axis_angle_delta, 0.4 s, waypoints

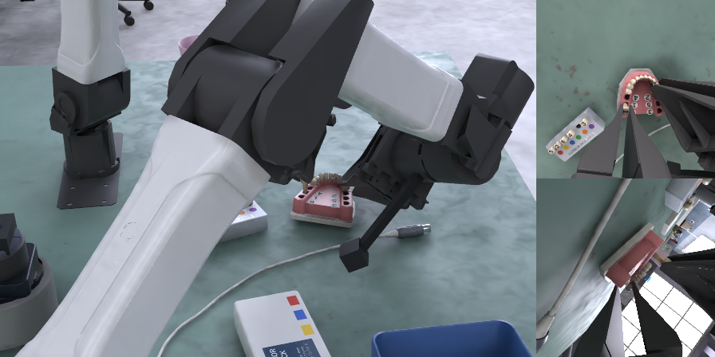R 364 151 889, -32 86 -40, -75 2 66, 18. L 310 149 913, 9 13 -99, 83 -55 0, 8. Camera 195 -675 1359, 8 87 -48, 99 -11 -3

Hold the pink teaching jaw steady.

right position: 0.0 0.0 0.1; rotation: 0.69 -0.72 -0.03 0.7; gripper: 1.5
left position: 0.1 0.0 0.0; rotation: -0.75 0.64 0.18 0.7; gripper: 0.0
